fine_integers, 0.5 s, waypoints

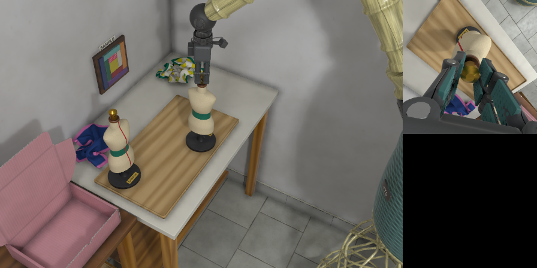R 720 -479 345, 0 0 -100, -1 100 0, 25. Base. Camera 695 712 1276, 1 -70 -72, -100 -3 1
71992,-47896,34465,-119,31408,59,2453,0,0,0

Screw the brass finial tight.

71909,-47873,34416,16104,27033,-50,1698,18,1,1
